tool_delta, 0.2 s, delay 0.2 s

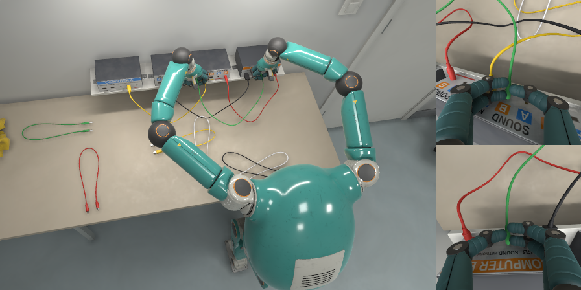R 307 1154 932, -4 98 17, -98 0 -21, 1, tips 0 -11 131, 12 6 131, -12 8 132. L 27 1154 876, 28 93 23, -92 33 -21, 1, tips 0 10 131, 12 -7 132, -12 -9 132. Base. Camera 1347, 9 89 45, 100 -10 0

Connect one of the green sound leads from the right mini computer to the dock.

R500500500500500500514t500492500i500511499m500509498 L500500500500500500514t500509500i500490499m500491499 B500500500
